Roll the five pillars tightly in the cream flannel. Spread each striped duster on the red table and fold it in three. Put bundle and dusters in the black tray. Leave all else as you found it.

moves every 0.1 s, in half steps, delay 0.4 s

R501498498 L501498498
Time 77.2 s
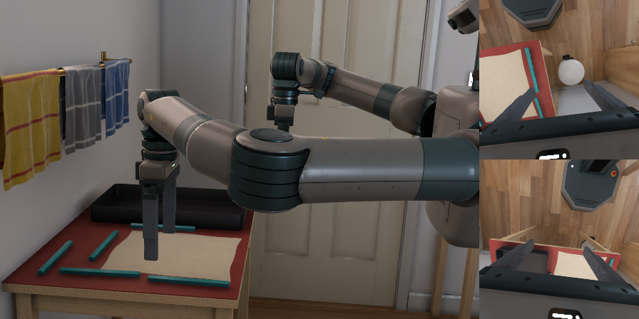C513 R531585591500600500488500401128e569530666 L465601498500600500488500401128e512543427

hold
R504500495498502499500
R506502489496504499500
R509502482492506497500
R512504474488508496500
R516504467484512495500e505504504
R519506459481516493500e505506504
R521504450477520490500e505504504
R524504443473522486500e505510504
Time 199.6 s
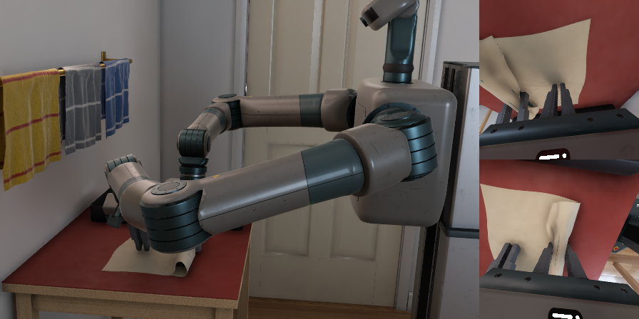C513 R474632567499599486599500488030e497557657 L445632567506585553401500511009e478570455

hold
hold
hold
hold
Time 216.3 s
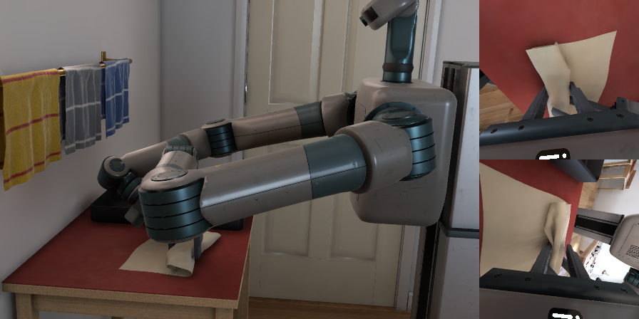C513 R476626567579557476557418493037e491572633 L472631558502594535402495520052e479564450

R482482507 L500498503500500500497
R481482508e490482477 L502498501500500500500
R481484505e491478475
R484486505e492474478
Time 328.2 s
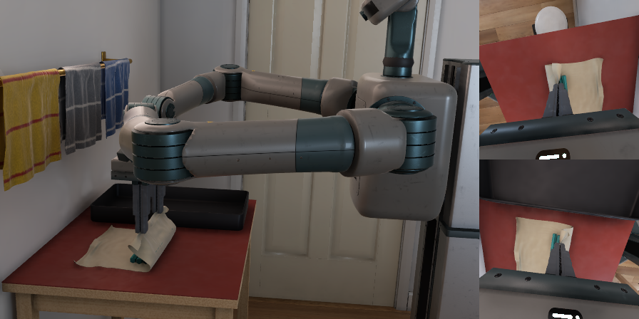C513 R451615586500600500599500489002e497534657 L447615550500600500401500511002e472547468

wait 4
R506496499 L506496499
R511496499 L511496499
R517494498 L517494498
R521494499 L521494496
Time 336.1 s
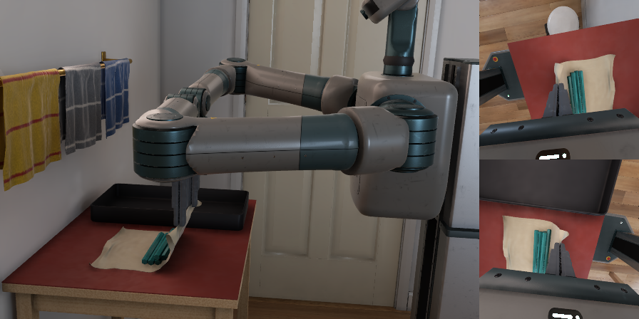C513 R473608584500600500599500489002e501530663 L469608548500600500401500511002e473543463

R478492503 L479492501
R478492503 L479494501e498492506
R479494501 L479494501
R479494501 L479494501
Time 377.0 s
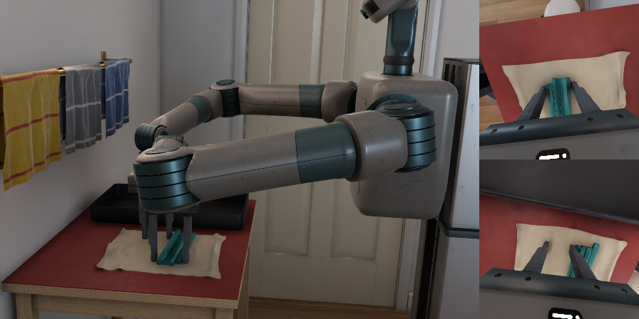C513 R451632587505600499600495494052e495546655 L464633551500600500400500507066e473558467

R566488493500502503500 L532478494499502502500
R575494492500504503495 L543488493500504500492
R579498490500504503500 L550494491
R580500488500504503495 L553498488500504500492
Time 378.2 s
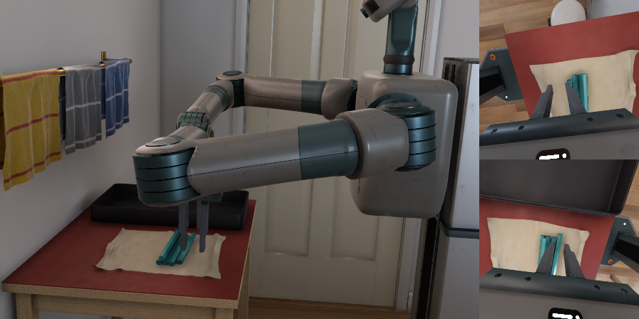C513 R476624583500600500599500489024e500540663 L478624547499600500400499510033e474554463

R522520497 L514516498
hold
R506500499
hold
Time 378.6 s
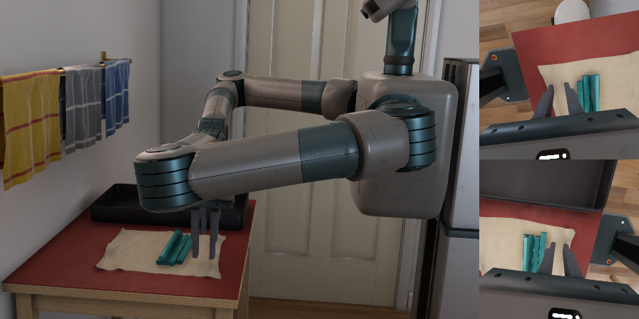C513 R487629582499600500599501488020e500542663 L485629546499600500401499510028e474559462

hold
hold
hold
hold
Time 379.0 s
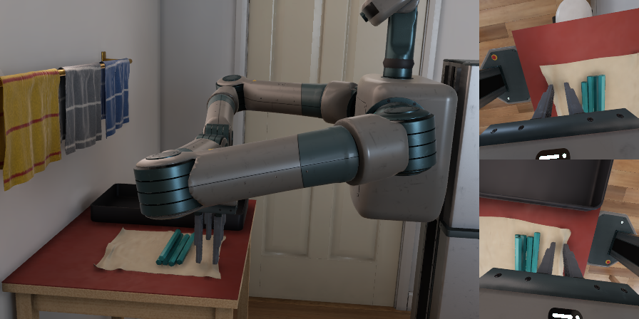C513 R489630582500600500599500488020e500543663 L486631546499600500401499510028e474559462

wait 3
R503502500 L503502500
R503506500 L504506498
R506510499 L506510499
R506510499 L506510499
hold
L503502500
hold
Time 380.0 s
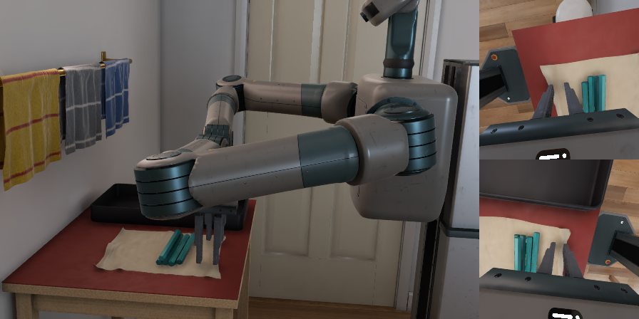C513 R489631582500600500599500488020e500544663 L486631546499600500401499510028e474560462

hold
hold
R501502498 L501502498
R501504498 L501504498
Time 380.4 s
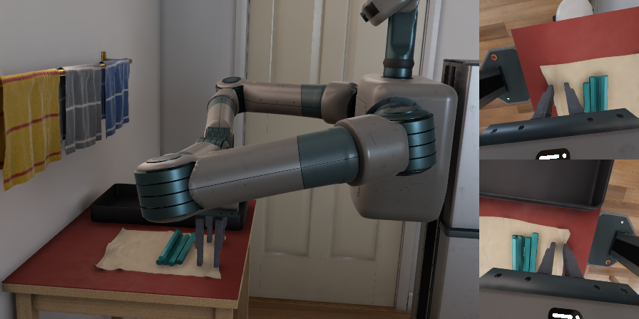C513 R490632582500600500599500488020e500545663 L487633546499600500401499510028e475561462

R501504498 L503506500
R503504500 L502506501
R503506500 L503506500500500500497
L503506500500500500496
L500504500
L500504500500500500503
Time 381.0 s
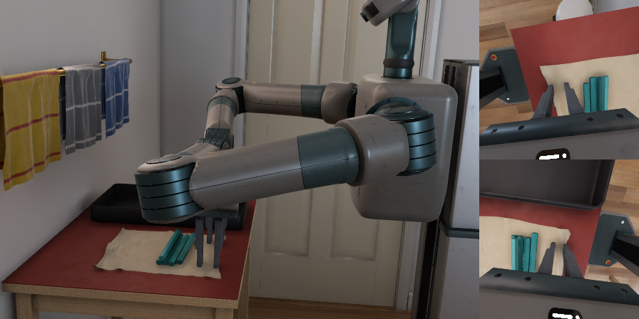C513 R490633582500600500599500488020e500545663 L487633546499600500401499510028e475561462

hold
hold
hold
hold
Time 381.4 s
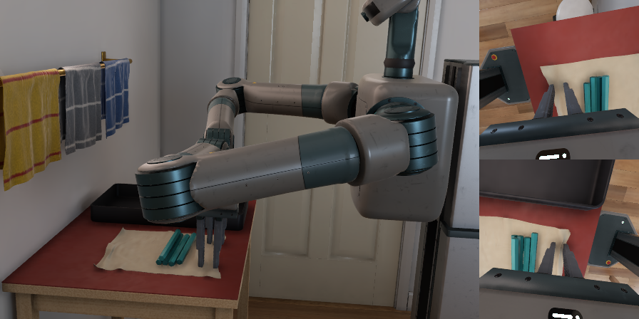C513 R490633582500600500599500488020e500545663 L487633546500600500401500510024e475561462

R500504500500500500497 L500504500500500500496
hold
R497504500500500500497 L497502500499500502496
R497502500 L494504501
R496502502500500500497 L493504499499500502496
R496504502 L493504499
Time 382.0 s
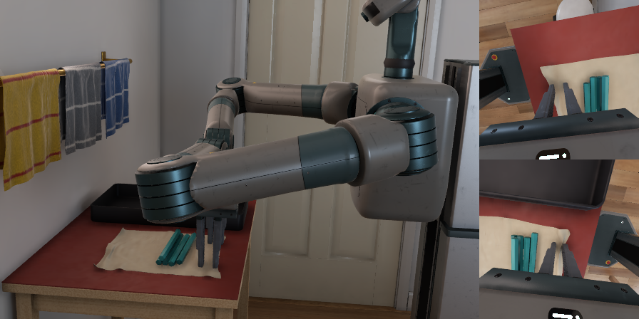C513 R490633582500600500599500488017e500545663 L487633546500600500401500510023e475561462

R496504502500500500497 L494502498500500500496
L493502499
R497504500500500500497 L494504501502500501497
R494502501 L494504501
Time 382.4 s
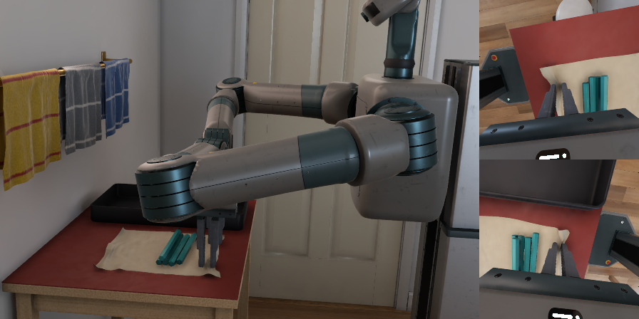C513 R489633582500600500599500488012e500545663 L486633546500600500401500511015e475561462

R494504501 L494504501500500500495
R494504501 L493504499
R496504502 L493504499499500502500
hold
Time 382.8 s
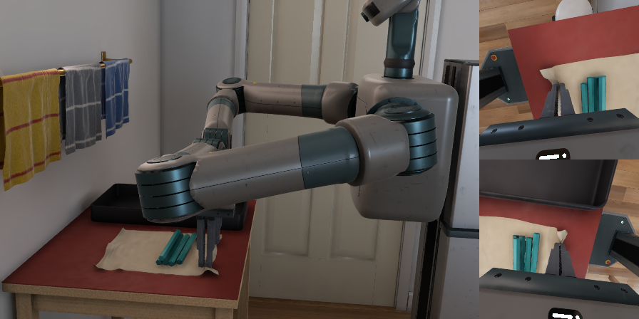C513 R489633582501600500599499488002e500545663 L485633546500600500401500511007e475561462

L497502500
hold
hold
hold
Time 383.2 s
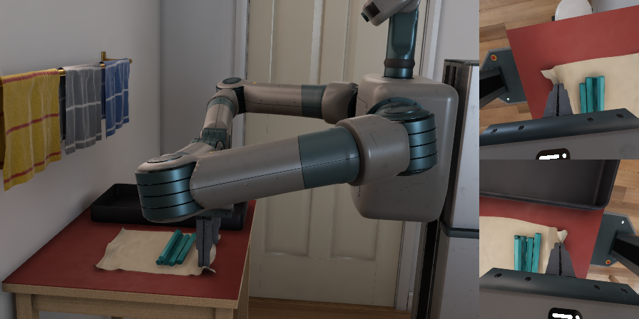C513 R488633582501600500599499488002e500545663 L484633546500600500401500511002e475561462

R500498500 L500498500
R500492500 L498492499
R500484500 L498484499
R500474500 L500476500
R497470500 L498470499
R496470499 L497470500
R492472501 L493470499
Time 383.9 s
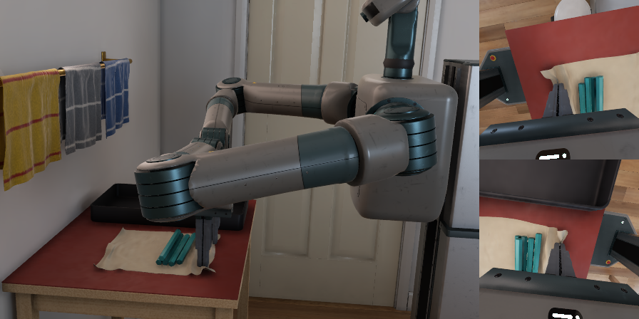C513 R487633582501600500599499488002e500545663 L483633546500600500401500511002e474561462

R490472500 L490472500
R489472501 L489472501
R489472501 L489474501
R486474502 L486474502
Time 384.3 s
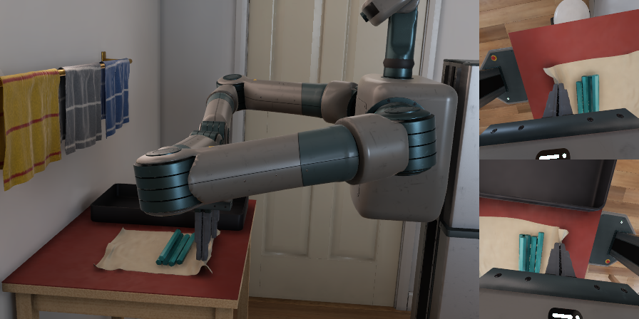C513 R487628582500600500599500488002e500542664 L483628546499600500401499511002e474558462

R486474502 L483476502
R483476502 L483476502
R482478501 L482478501
R480480503 L480480503
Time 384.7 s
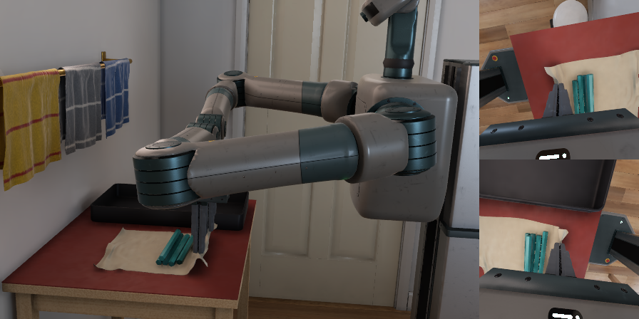C513 R485624582500600500599500488002e500540664 L481624546500600500401500511002e474555462

R478482503 L479482501
R478484503 L479484501
R476484502 L476484502
R476486502 L475486503
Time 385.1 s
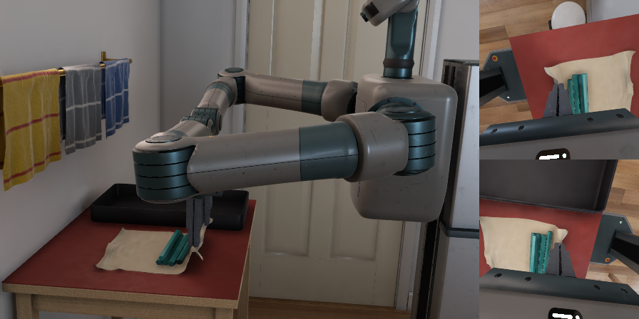C513 R482620583501600500599499488002e500537664 L478620547500600500401500511002e473553462

R475488503 L473488502
R475492503 L473492502
R473494502 L473492502
R473496502e496496495 L473496502
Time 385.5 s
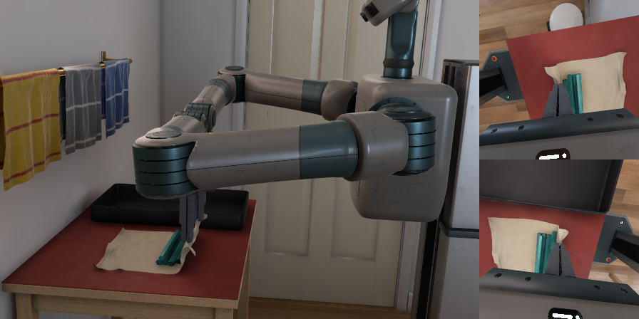C513 R477618583501600500599499488002e500536664 L474618547500600500401500511002e473551463

R473498502 L475496503
R478498503500500503500 L479498501
R483498502 L484500501
L490500500
